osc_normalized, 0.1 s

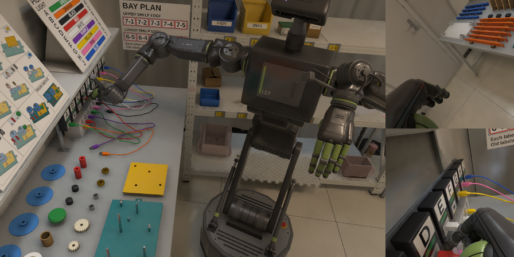R 260 -795 136, 22 -75 -63, -93 -35 9, 3, tips 15 35 124, 15 61 126, 7 45 62, -10 43 56, -22 42 51. L 460 179 372, 0 0 -100, -100 0 0, 96, tips 15 12 123, 21 -106 124, 4 -106 125, -13 -107 122, -28 -104 102. Base. Camera 1153 124 889, -73 -32 -60, -44 90 6

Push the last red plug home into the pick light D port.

[-0.010, 0.013, -0.008, -0.002, -0.014, 0.006, 0.83, -0.001, -0.008, 0.000, -0.001, 0.009, -0.002, 0.000, 0.000, 0.000, 0.000, 0.000, 0.000, 0.000, 0.000, 0.000, 0.002, -0.006, 0.000, 0.000, 0.000, 0.000, -1.00, 0.000, 0.000, 0.000, 0.000, 0.000, 0.000, 0.000, 0.000, 0.000, 0.000, 0.000, 0.000, 0.000, 0.000, 0.000, 0.000, 0.000, 0.000]
